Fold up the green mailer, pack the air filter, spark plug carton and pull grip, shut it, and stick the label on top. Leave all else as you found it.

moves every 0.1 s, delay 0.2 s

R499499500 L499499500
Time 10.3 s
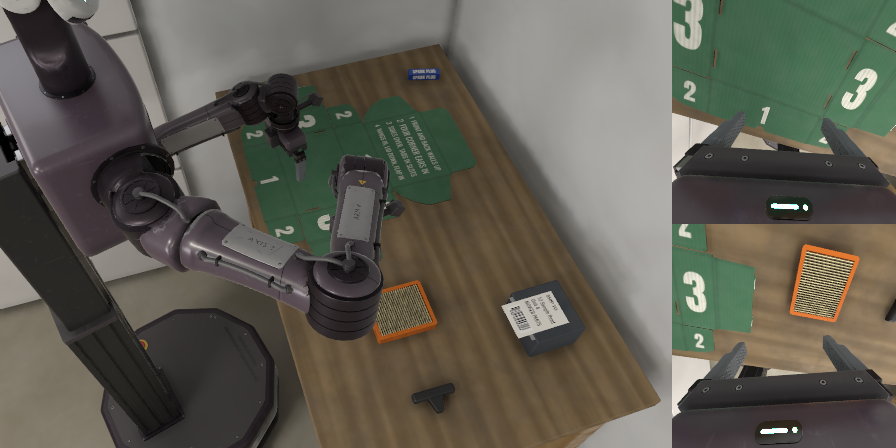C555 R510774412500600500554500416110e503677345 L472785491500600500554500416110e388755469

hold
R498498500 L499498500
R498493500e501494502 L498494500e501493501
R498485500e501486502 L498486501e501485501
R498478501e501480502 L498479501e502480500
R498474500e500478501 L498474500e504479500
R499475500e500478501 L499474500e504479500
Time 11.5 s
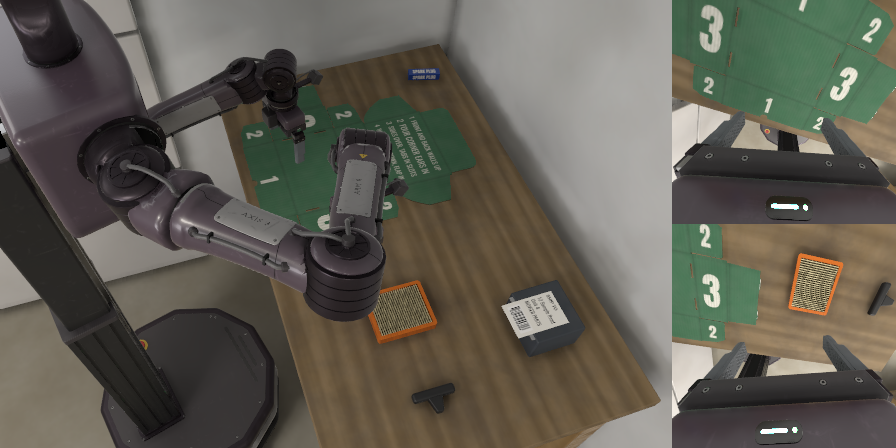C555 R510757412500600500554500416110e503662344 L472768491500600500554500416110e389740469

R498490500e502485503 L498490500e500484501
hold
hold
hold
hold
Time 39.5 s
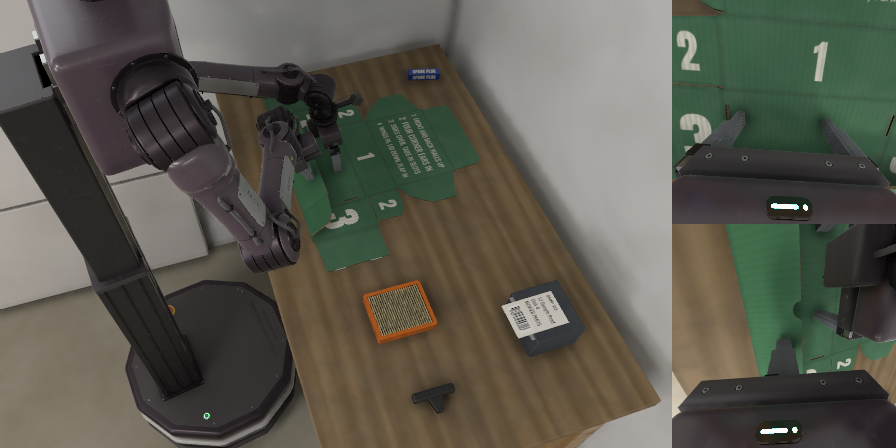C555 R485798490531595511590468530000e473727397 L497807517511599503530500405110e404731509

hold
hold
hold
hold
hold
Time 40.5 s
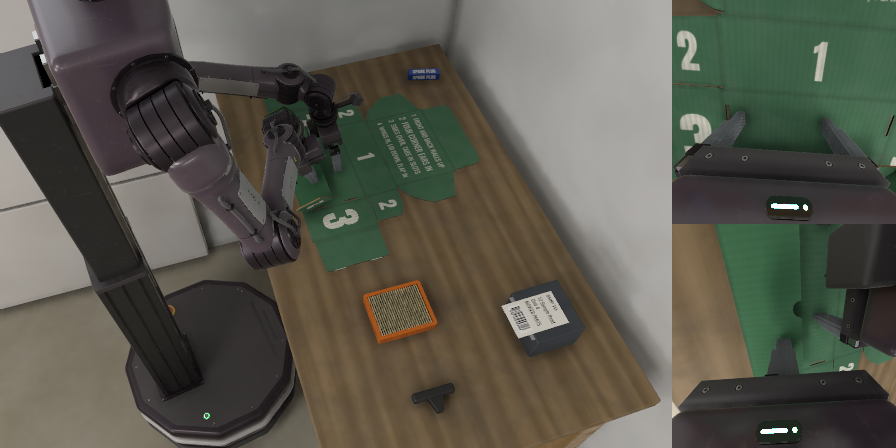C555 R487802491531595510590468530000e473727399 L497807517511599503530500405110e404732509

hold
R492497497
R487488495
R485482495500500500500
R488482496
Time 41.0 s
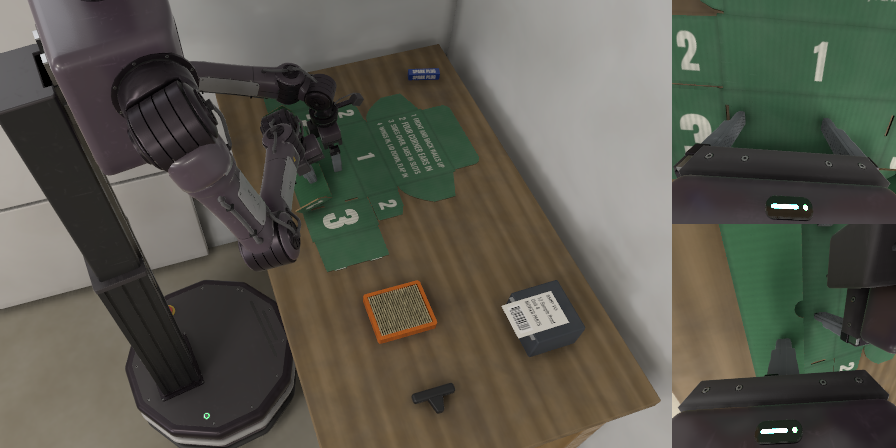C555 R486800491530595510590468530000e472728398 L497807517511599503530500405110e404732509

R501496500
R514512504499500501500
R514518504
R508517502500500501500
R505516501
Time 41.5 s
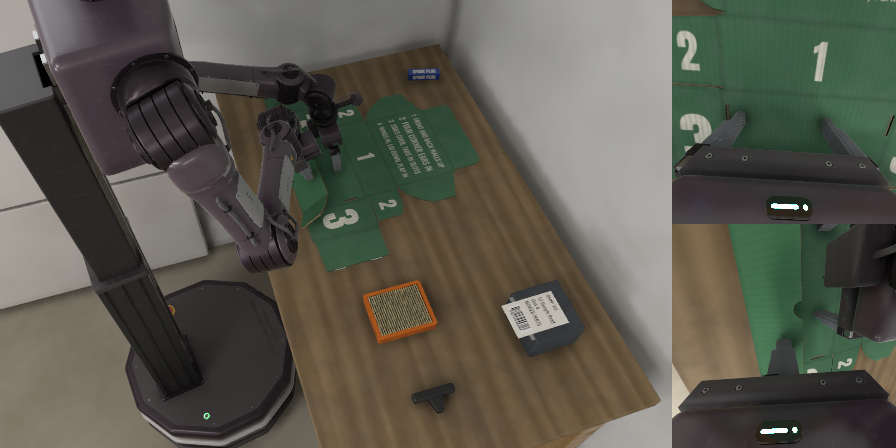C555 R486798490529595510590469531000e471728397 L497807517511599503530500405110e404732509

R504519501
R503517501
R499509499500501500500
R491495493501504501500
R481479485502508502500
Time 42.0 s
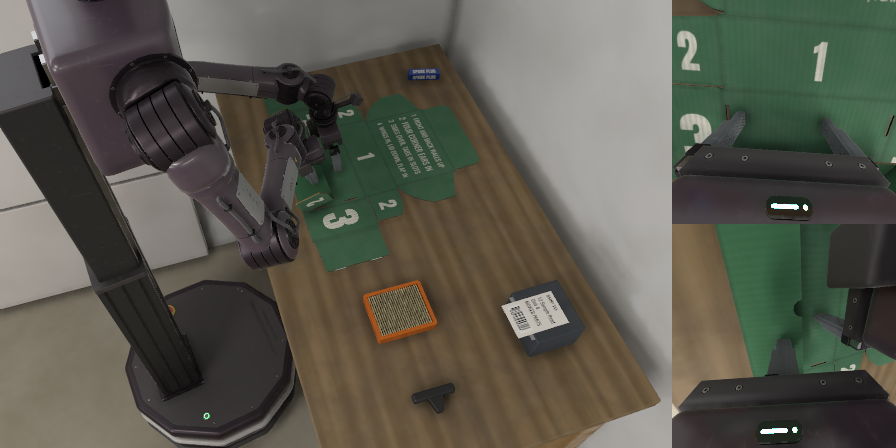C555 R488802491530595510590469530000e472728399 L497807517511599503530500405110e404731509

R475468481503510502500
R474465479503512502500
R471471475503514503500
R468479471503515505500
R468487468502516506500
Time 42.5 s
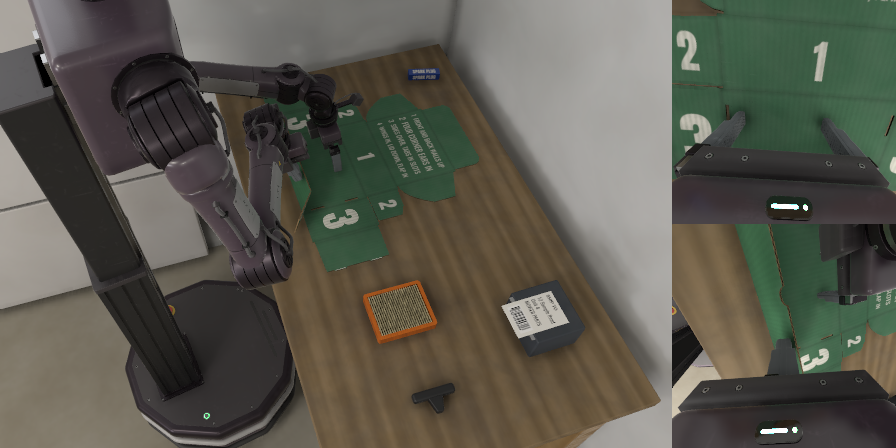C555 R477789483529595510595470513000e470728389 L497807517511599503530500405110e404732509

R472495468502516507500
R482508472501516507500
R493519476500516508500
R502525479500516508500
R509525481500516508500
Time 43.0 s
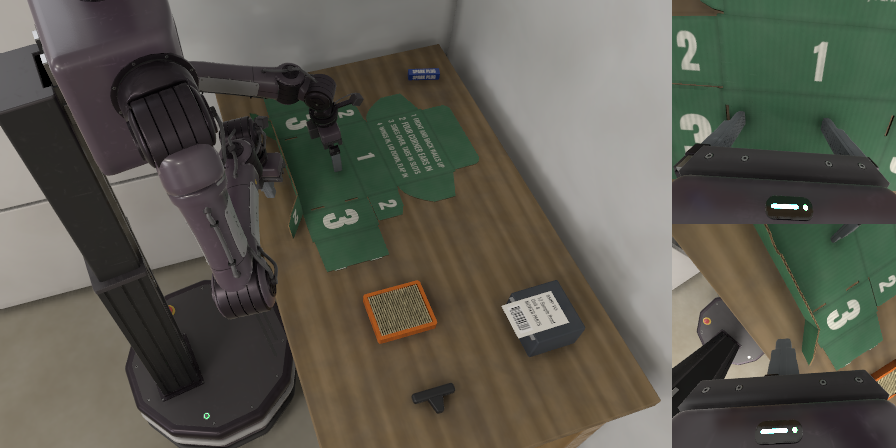C555 R464787466519598506597482483000e464726375 L497807517511599503530500405110e404731509

R519522484500516507500
R526518485500516506500
R531512488500516504500
R533508491500517502500
R534507498501518500500
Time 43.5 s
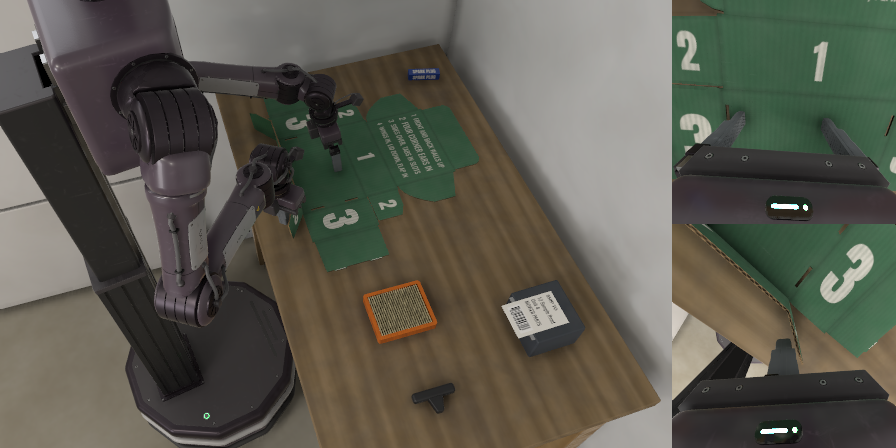C555 R473799457506600502589495454000e442727371 L497807517511599503530500405110e404731509

R532507506501518499500
R530505515501518500500
R525502523501517500500
R517500529501517500500
R510499533501517500500
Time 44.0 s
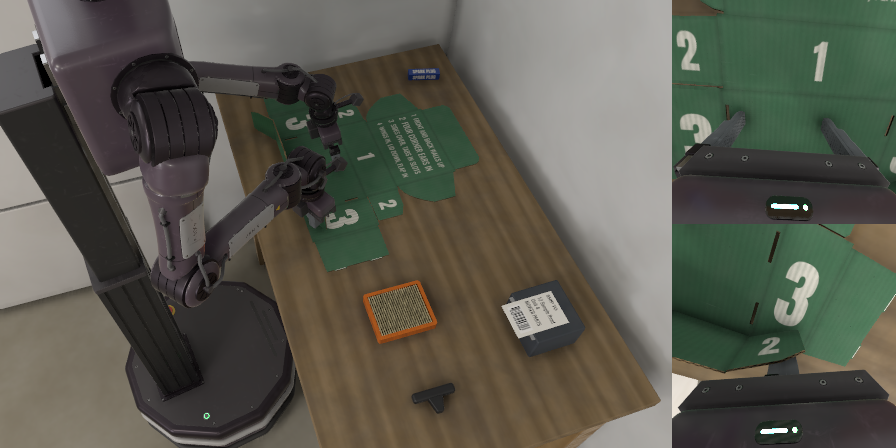C555 R490802460506600502568498427000e438730383 L497807517511599503530500405110e404731509

R501499534501518500500
R492499533501518500500
R483499528501515500500
R477500523501513500500
R475500515501508500500
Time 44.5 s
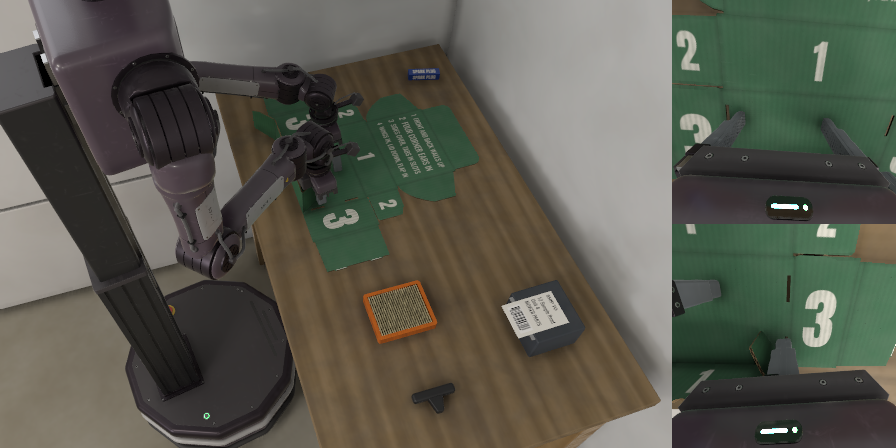C555 R491802477506600502541499409000e445733397 L497807517511599503530500405110e404731509

R477500509
R486500504
R499500501
R521500498500500499500
R540500495501500497500
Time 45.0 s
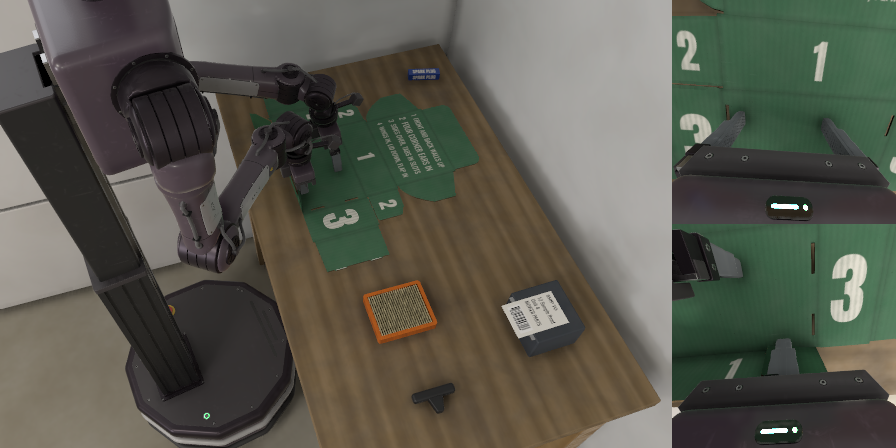C555 R481802483506600502532500405000e445733400 L497807517511599503530500405110e404731509

R546500487
R543500479
R540500473500500501500
R538500470499500501500
R537501471499500502500
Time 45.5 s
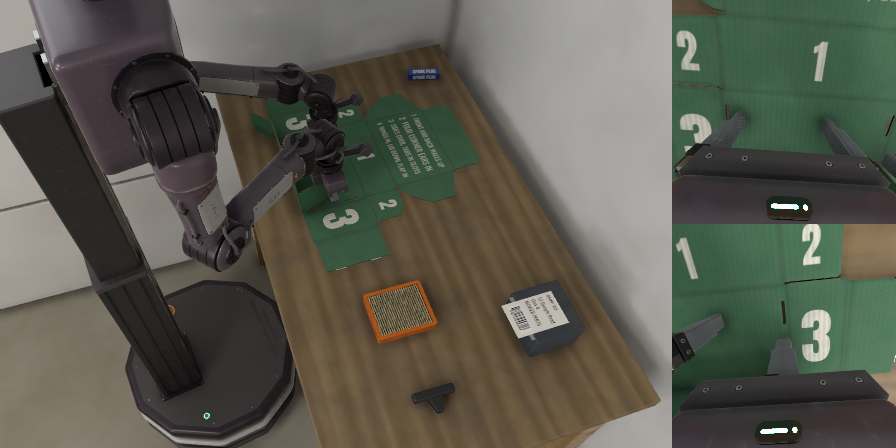C555 R502802476508600503532500405000e447733401 L497807517511599503530500405110e404731509

R539501475499500502500
R540502483499500503500
R540503490498500503500
R539503494498500503500
R536503495499500503500
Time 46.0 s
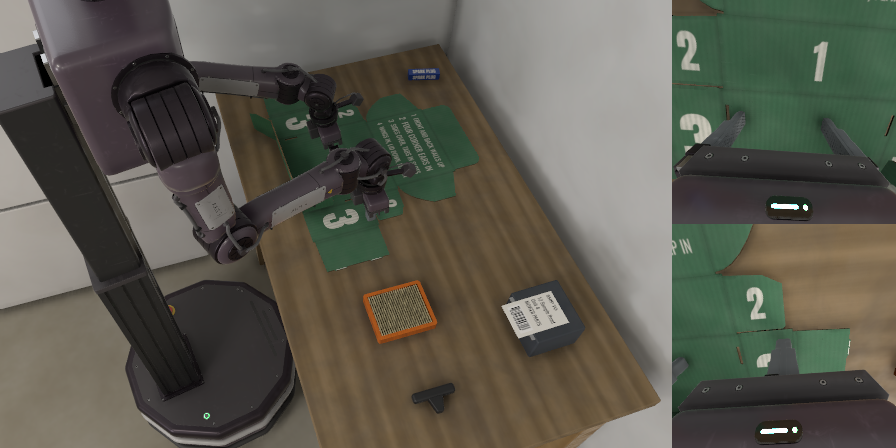C555 R524803464503600502532500405000e452732406 L497807517511599503530500405110e404732509

R521501498
R507500500
R499500500
hold
hold
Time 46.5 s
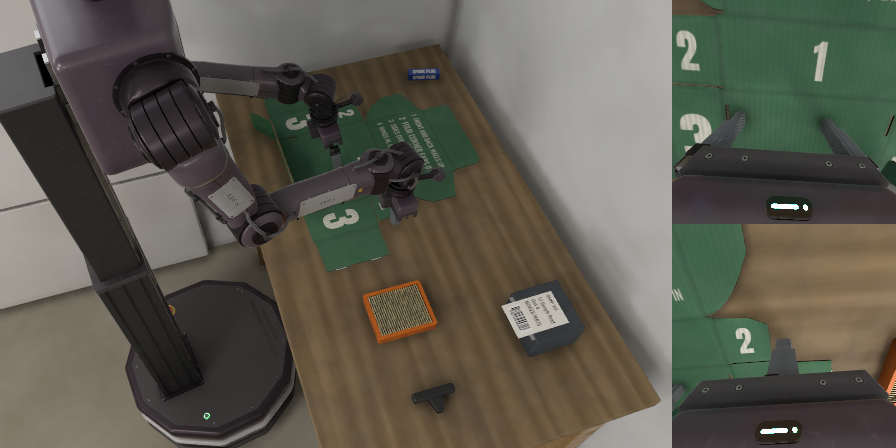C555 R536804462500600500532500405000e463729413 L497807517511599503530500405110e404732509

hold
hold
hold
hold
hold
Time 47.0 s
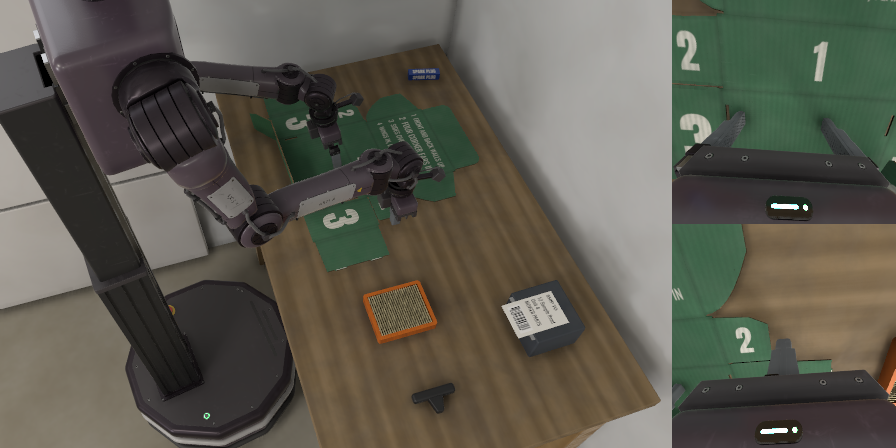C555 R536804462500600500532500405000e463729412 L497807517511599503530500405110e404732509

hold
hold
hold
hold
hold
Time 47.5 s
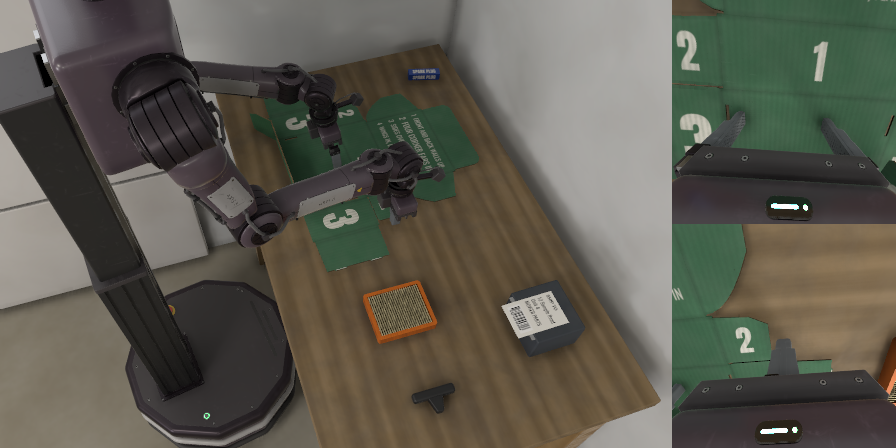C555 R536804462500600500532500405000e463729412 L497807517511599503530500405110e404732509

hold
hold
hold
hold
hold
hold
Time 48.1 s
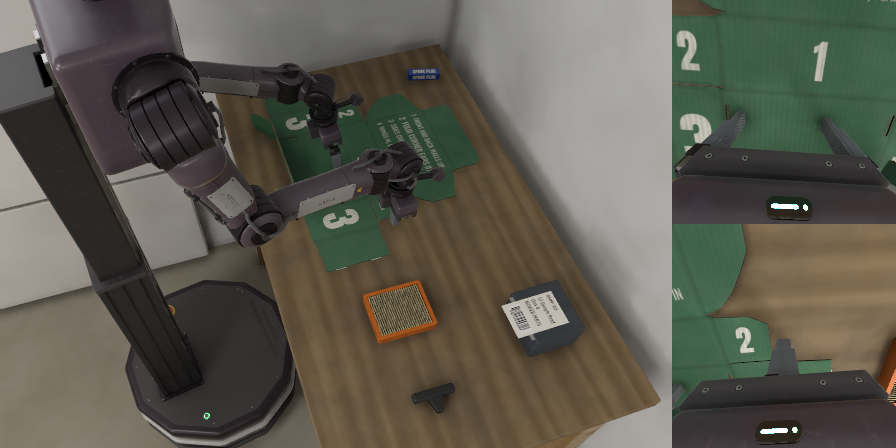C555 R536804462500600500532500405000e463729412 L497807517511599503530500405110e404732509

hold
hold
hold
hold
hold
hold
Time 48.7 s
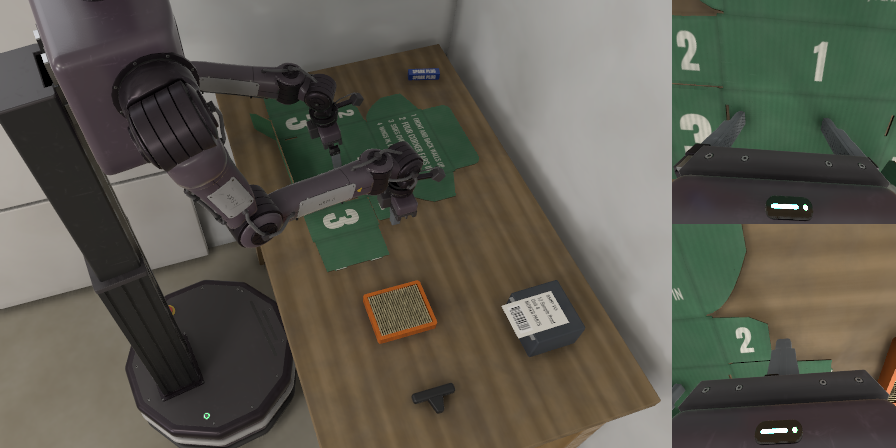C555 R536804462500600500532500405000e463729412 L497807517511599503530500405110e404732509

hold
hold
hold
hold
hold
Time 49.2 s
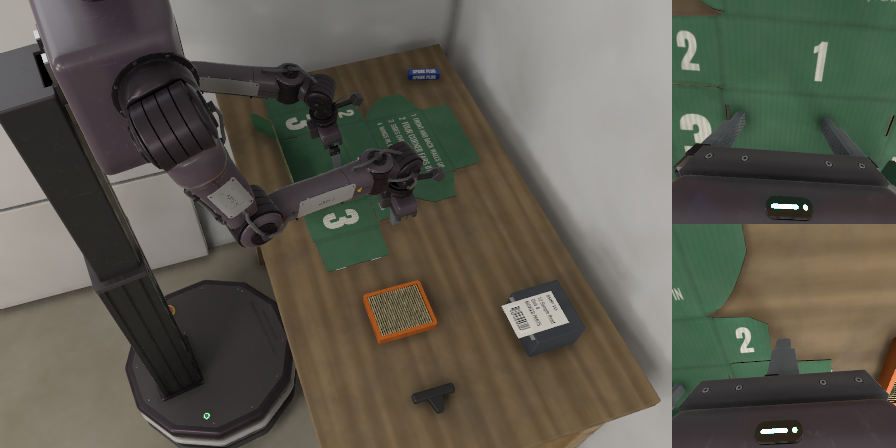C555 R536804462500600500532500405000e463729412 L497807517511599503530500405110e404732509

hold
hold
hold
hold
hold
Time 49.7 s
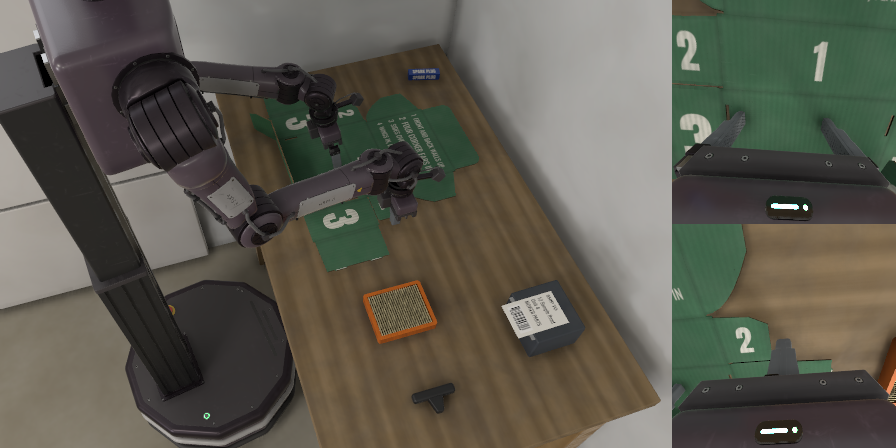C555 R536804462500600500532500405000e463729412 L497807517511599503530500405110e404732509

hold
hold
hold
hold
hold
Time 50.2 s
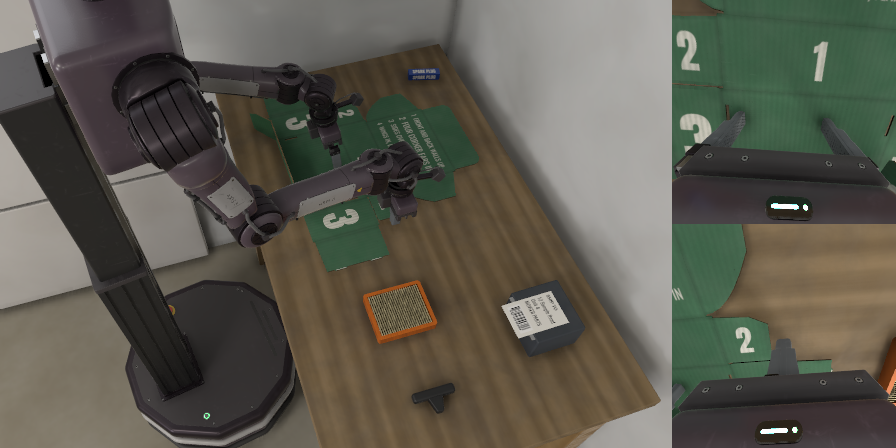C555 R536804462500600500532500405000e463729412 L497807517511599503530500405110e404732509

hold
hold
Re505499497
hold
Re507499495
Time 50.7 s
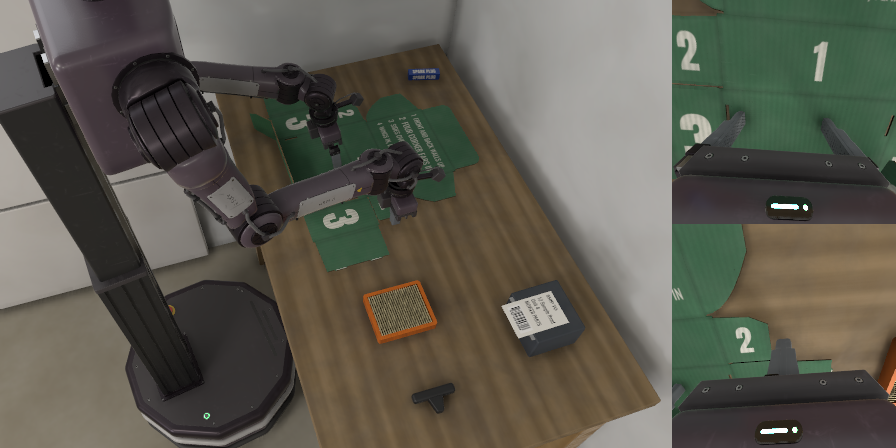C555 R536804462500600500532500405000e463729412 L497807517511599503530500405110e404732509

R500503501
R500510502
R499512506500500501500
R498507507
R498502508
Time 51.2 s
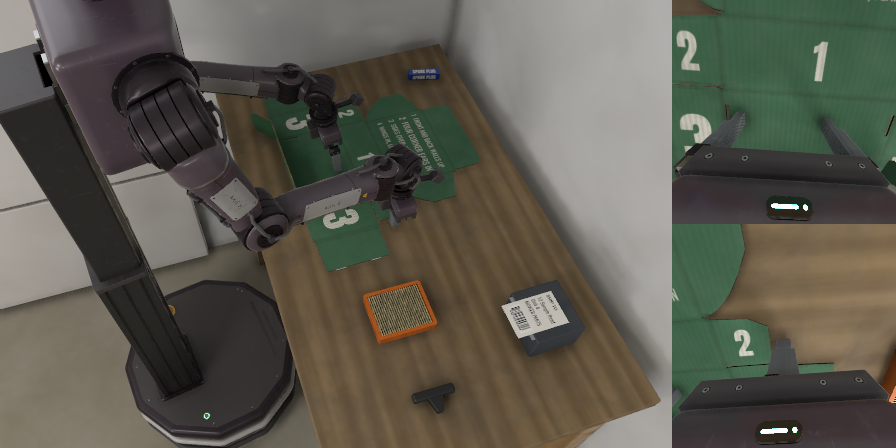C555 R536807463500600500532500405000e466729411 L497807517511599503530500405110e404731509

R497502509
R497500509501499499500
R497494507502499498500
R497487506504500497500
R497482508506500495500
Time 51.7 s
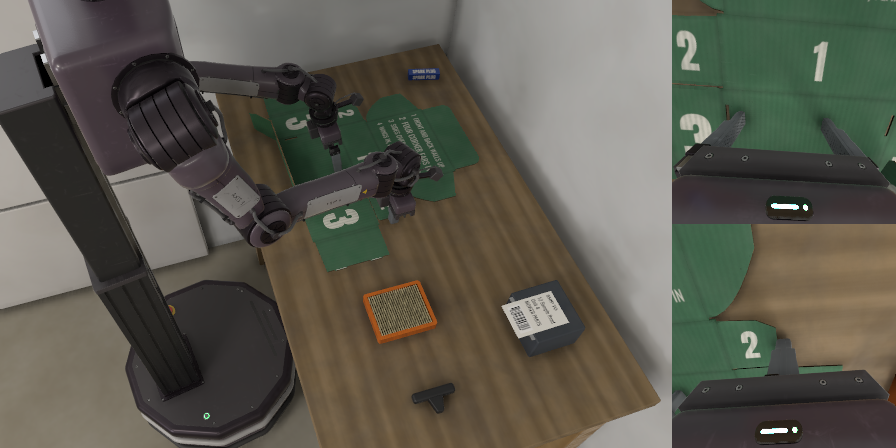C555 R535807465500600500532500405000e467728412 L497807517511599503530500405110e404731509

R496480511508499494500
R494480515511499494500
R493482520510499495500
R491487526506499496500
R488493533502499497500
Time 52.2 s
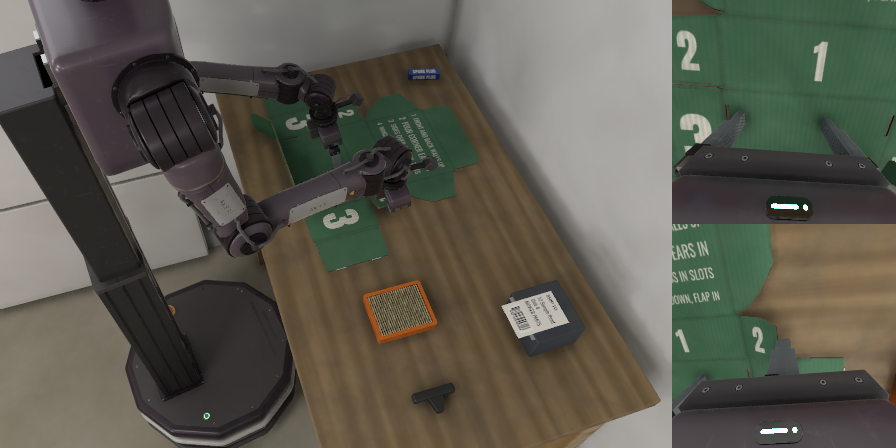C555 R534797469510599513532509406000e458731408 L497807517511599503530500405110e404731509

R486499537499499498500
R489501536496500498500
R489505534495501500500
R489511531496501502500
R491517525496500504500e517490524
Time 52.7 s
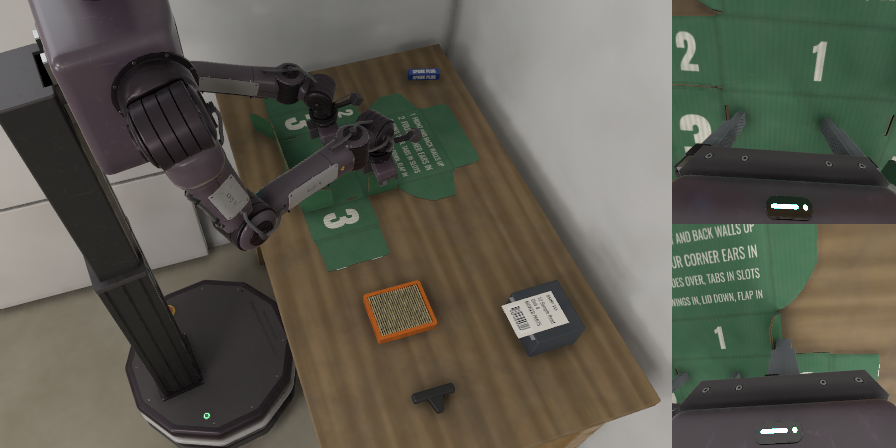C555 R528795486515598512533506406000e460730411 L497807517511599503531500405109e404731509

R494520518497500506500e516489523
R496520511498500506500
R497516507499500504500
R499508503500500502500
R495498497501500499500 L494506500500500500486
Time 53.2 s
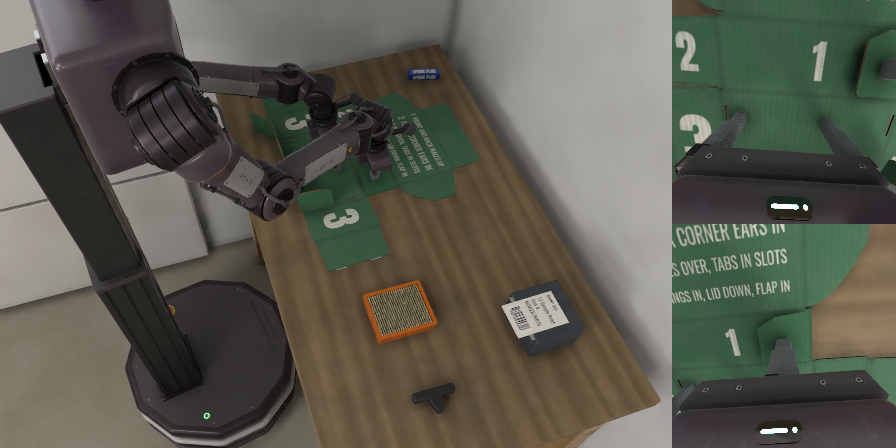C555 R525805496506600505532503405000e468725424 L497807517511599503531500405109e404732509

R486485489500500496500 L491494503501500499500
R475479487499500494523 L487482506501499498471
R465484494500500493500 L488471507501499496500
R463495502501500495540 L486470506501499497460
R469503507501500497540 L485473507501499497467
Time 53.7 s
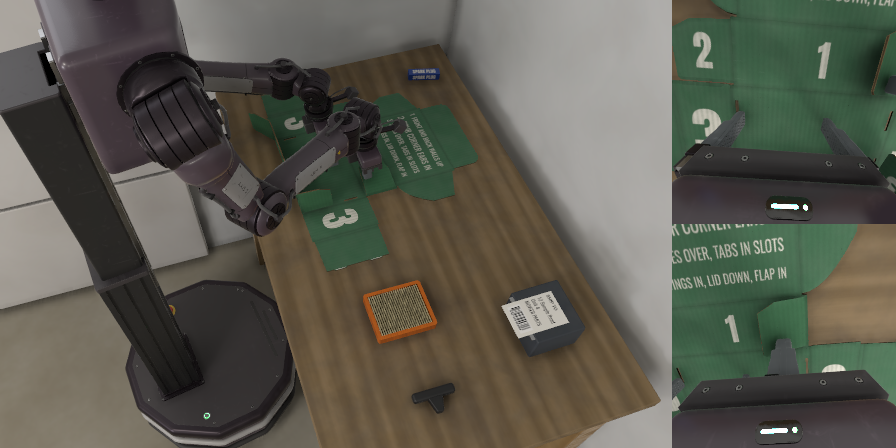C555 R520800494510599504532501405000e463728417 L495803519512599504531500405110e399732509

R478508508500500498540 L483477507501500497463
R485511505500500499540 L478481506501500498500
R489512503500500500540 L475483503501500498475
R490512501500500500540 L473485502501500497500
R492512500500500500527 L471485502501500497479
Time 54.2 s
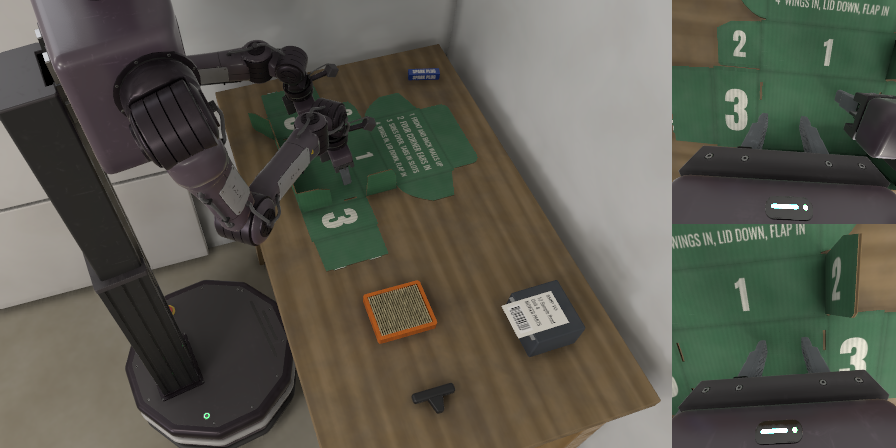C555 R505803497516599505532499405056e460730412 L484789523519598506532500405039e387732505

R496513500 L471485502501500498500
R499512499 L468489500501500498493
L460496498
L453502497500500501495
L452508497499500502500
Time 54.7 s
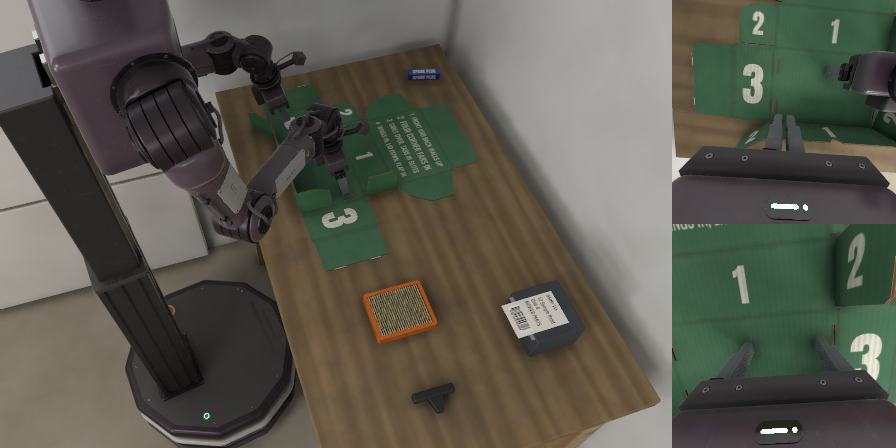C555 R502806497517598506532500405089e459730414 L467781523524597508532500405005e370729498

L458516499499500504500e471483493
L468527503498500507500e488493499
L482533511497500509500
L499530521497499509500
L511523528498500507500
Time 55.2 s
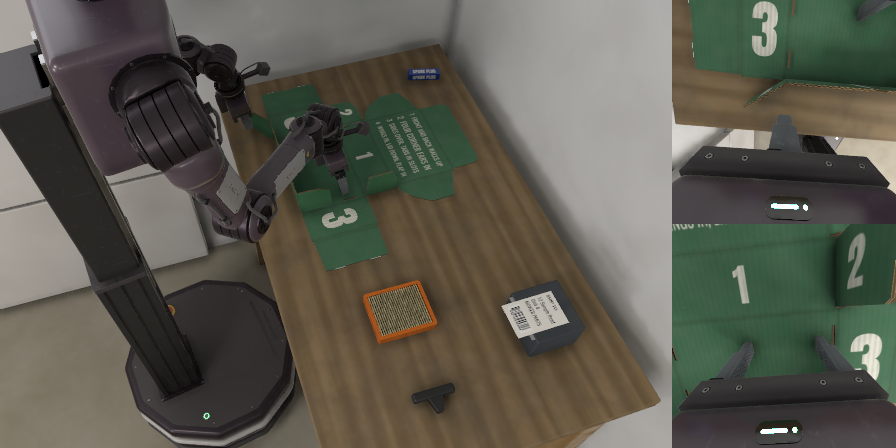C555 R502806497517598506532500405089e459730414 L444790523516599506532500405000e353720493

L518515529498500505500
L523509527
L528507522
L531506515
L533504505
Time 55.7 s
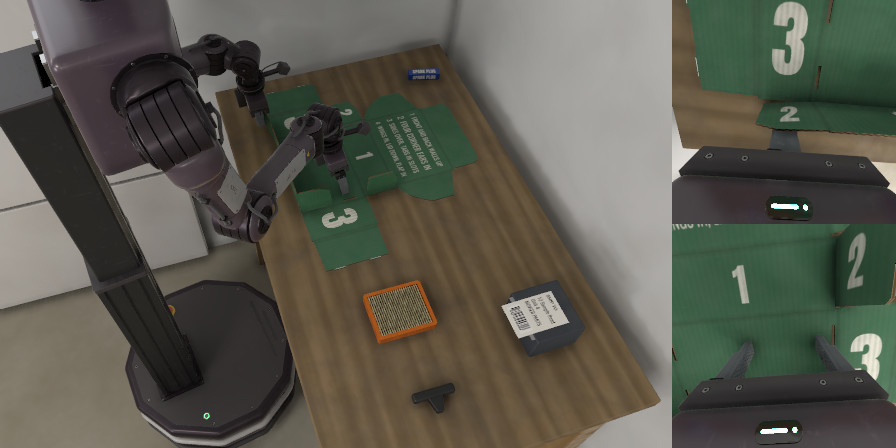C555 R502806497516599505532500405089e459730414 L453800537507600502532500405000e372729494

R499512498500500500500 L534502496
L532501486
L527500478
L519500471
L510500467
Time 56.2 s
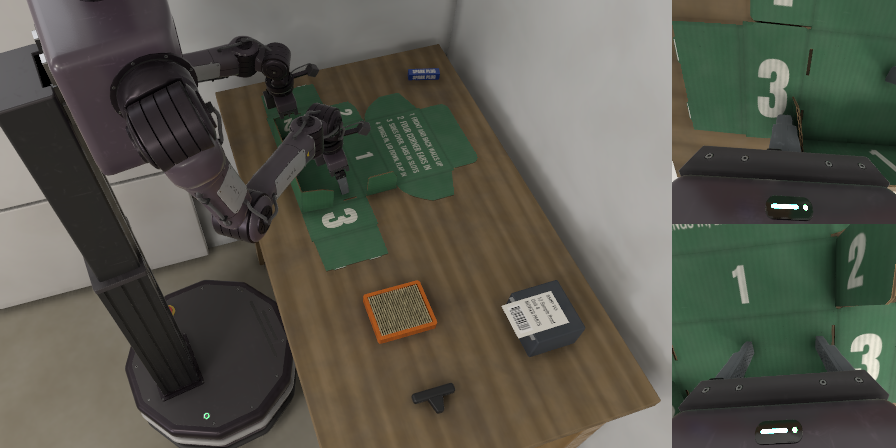C555 R502806497516599506532500405089e459730414 L470802536507600502532500405000e385732502

L501500466
L493500469
L488500476
L488501484
L494500493
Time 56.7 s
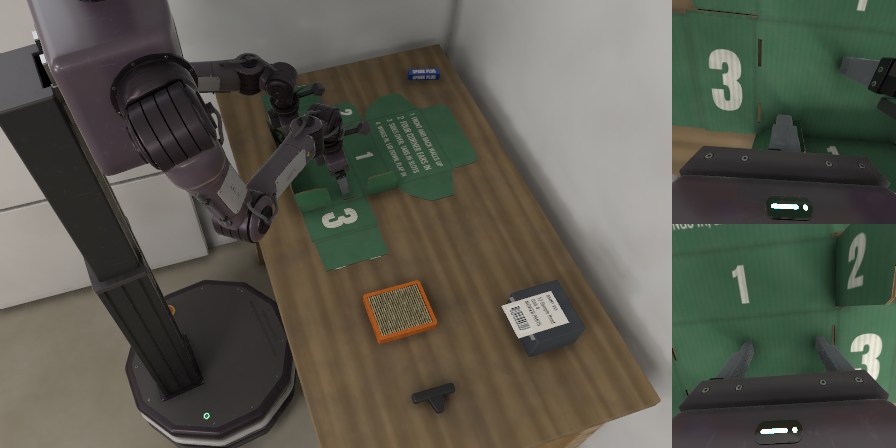C555 R502806497516599506532500405089e459730414 L472802519507600503532500405000e383732503

L506500505
L523500520501500498500
L531500533
L528500541500500499500
L521500544
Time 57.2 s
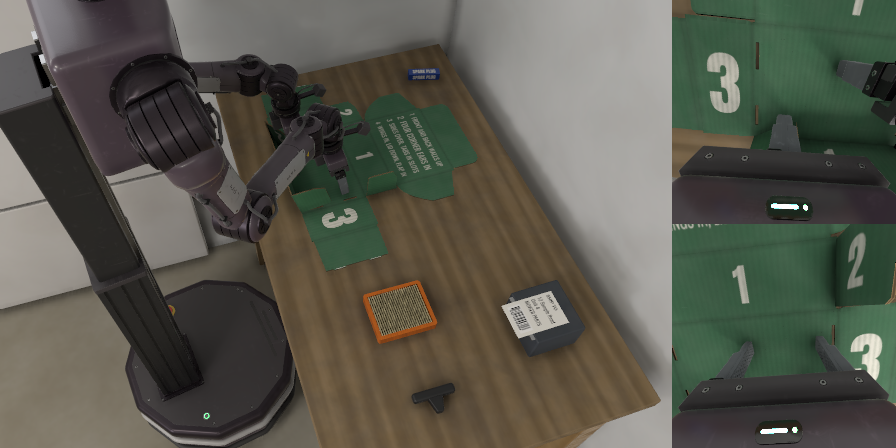C555 R502806497516598506532500405089e459730414 L474802520508600503532500405000e383732504

L514500547500500501500
L512500547499500502500
L515500545499500502500
L519501540500500502500
L523502536500500503500
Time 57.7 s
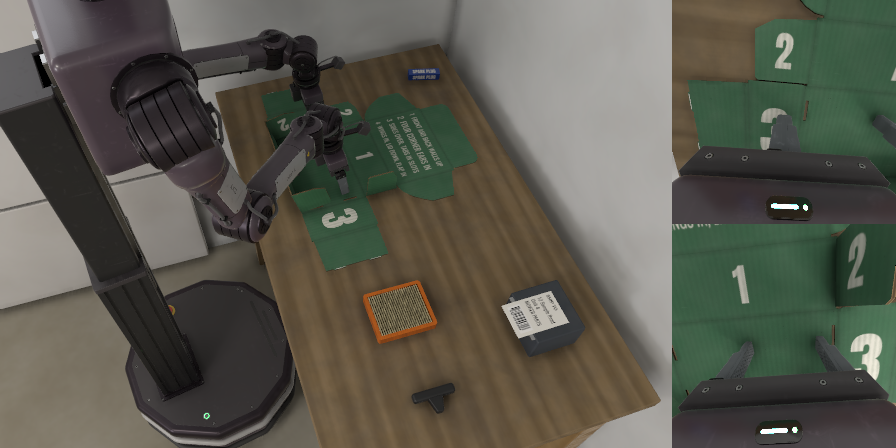C555 R502806497516599505532500405089e459730414 L486802546507600502532500405000e400732510

L527503531499500504500
L529503529499500504500
L523502522499500503500
L511501511
hold
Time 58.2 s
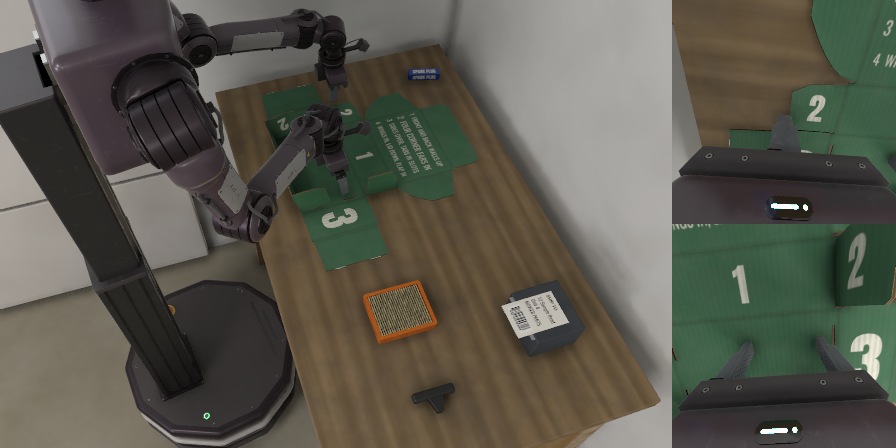C555 R502806497516599505532500405089e459730414 L499803565501600500532500405000e422723524

hold
hold
hold
L500500500
hold
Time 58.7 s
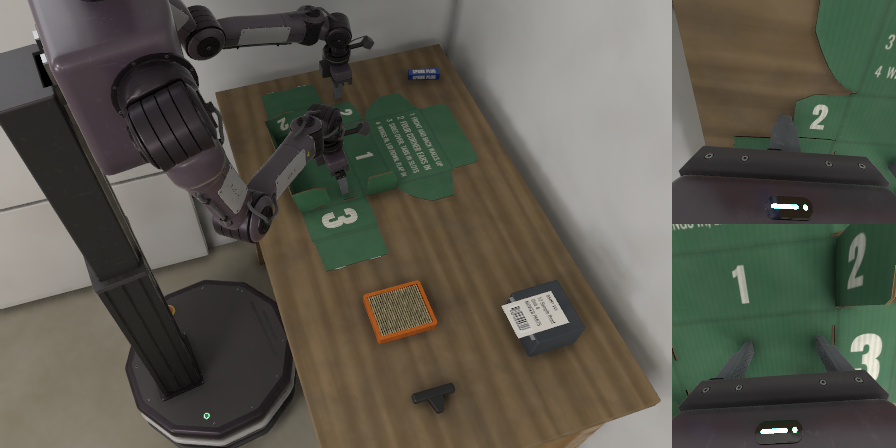C555 R502806497516599505532500405089e459730414 L501804566500600500532500405000e426720527

hold
hold
hold
hold
hold
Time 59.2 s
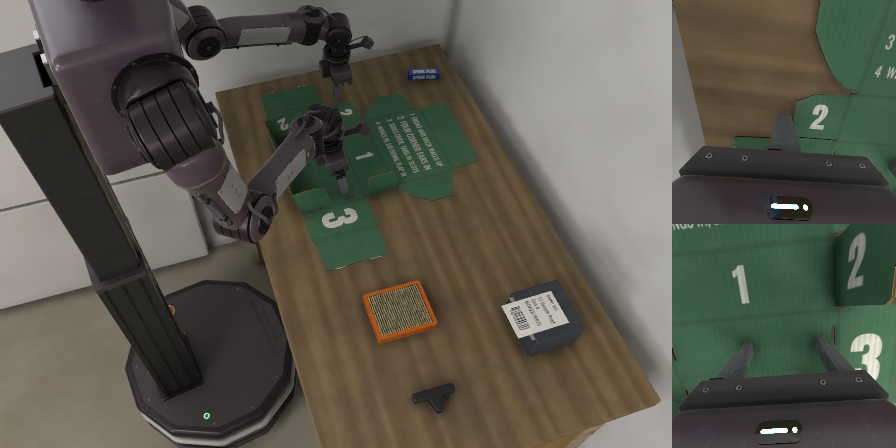C555 R502806497516599505532500405089e459730414 L501804566500600500532500405000e426720527

hold
hold
hold
hold
hold
hold
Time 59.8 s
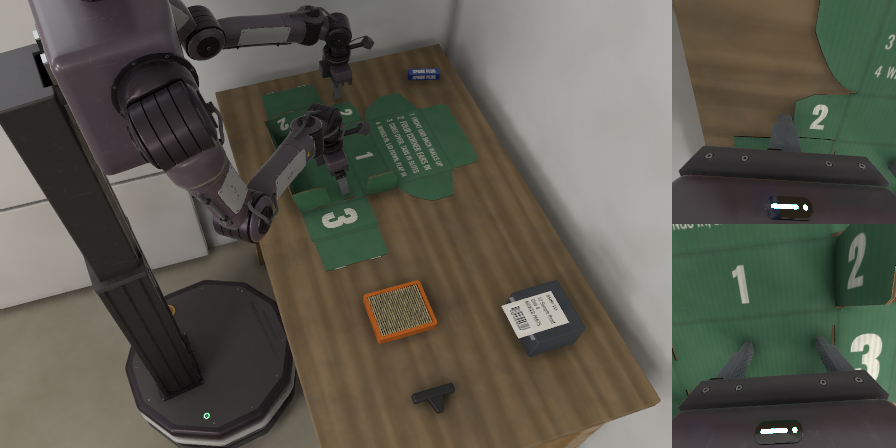C555 R502806497516599505532500405089e459730414 L501804566500600500532500405000e426720527

hold
hold
hold
hold
hold
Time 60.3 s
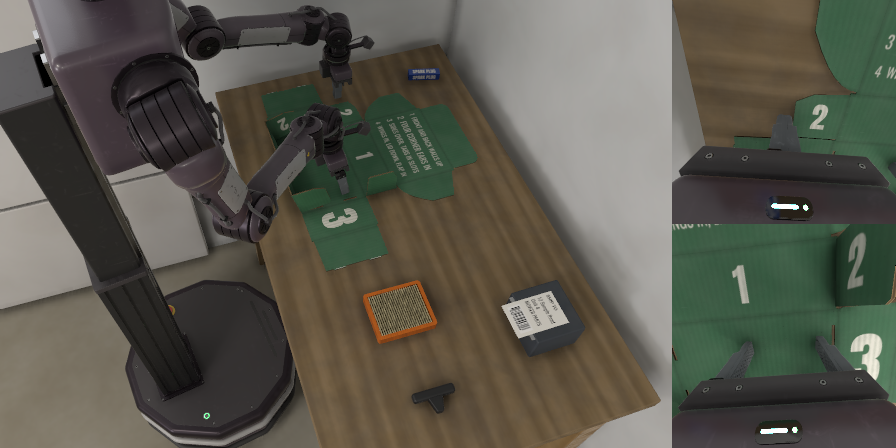C555 R502806497516599505532500405089e459730414 L501804566500600500532500405000e426720527

hold
hold
hold
hold
hold
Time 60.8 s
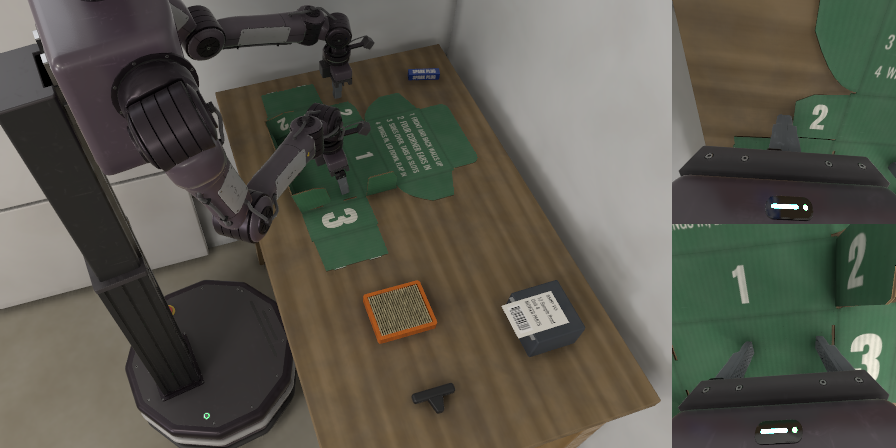C555 R502806497516599505532500405089e459730414 L501804566500600500532500405000e426720527

hold
hold
hold
hold
hold
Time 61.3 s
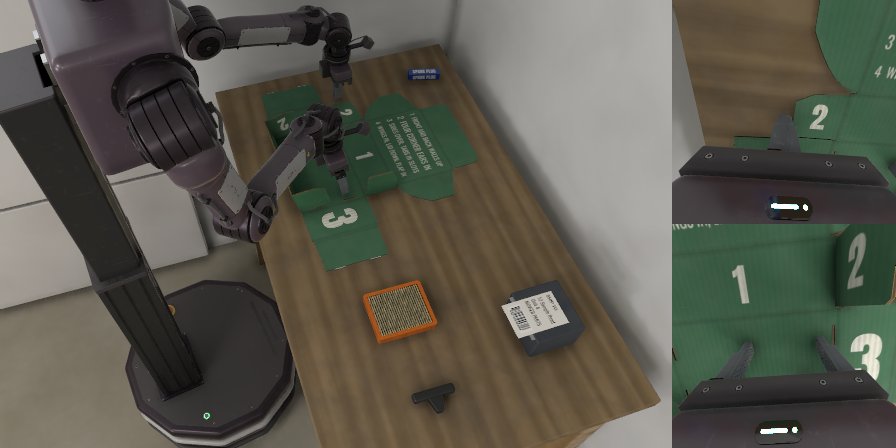C555 R502806497516599505532500405089e459730414 L501804566500600500532500405000e426720527

hold
hold
hold
hold
hold
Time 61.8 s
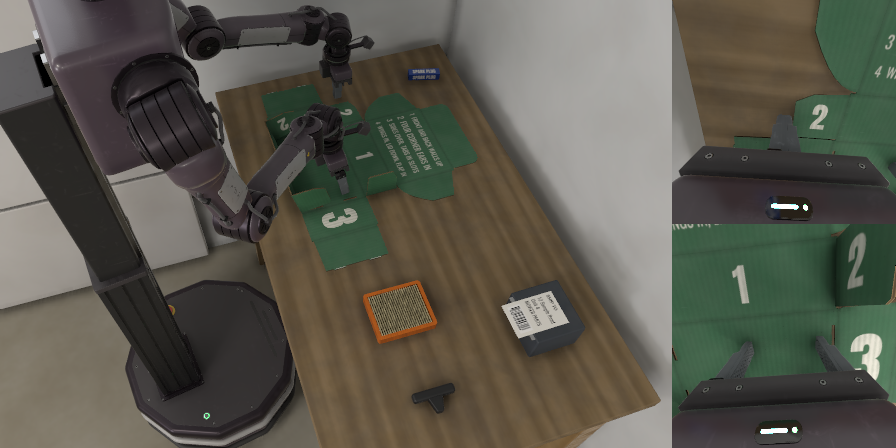C555 R502806497516599505532500405089e459730414 L501804566500600500532500405000e426720527

hold
hold
hold
hold
L499509500
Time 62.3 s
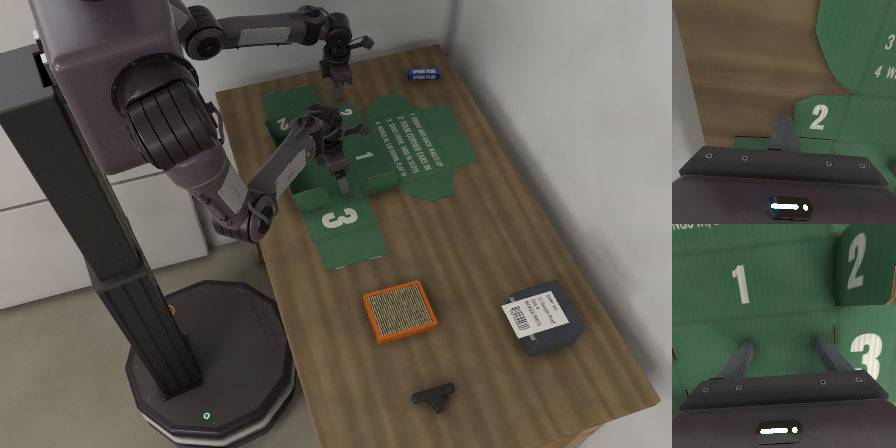C555 R502806497516599505532500405089e459730414 L501804566500600500532500405000e426720527

L498516499
L499512497
L502504495501499500500
L503502493
L503501491
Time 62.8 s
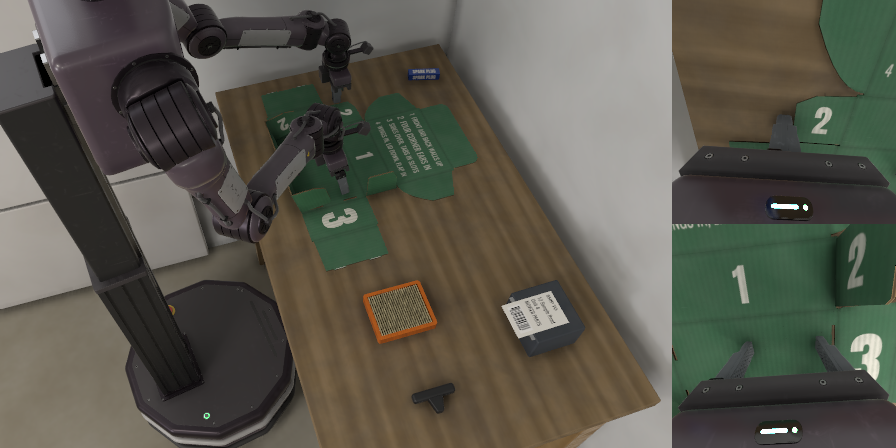C555 R502806497516599506532500405089e459730414 L500808565500600500533500405000e427719528

L503496492499501498500
L502490493498501496500
L503485491497501493500
L504482489497501491500
L505481485496501490500
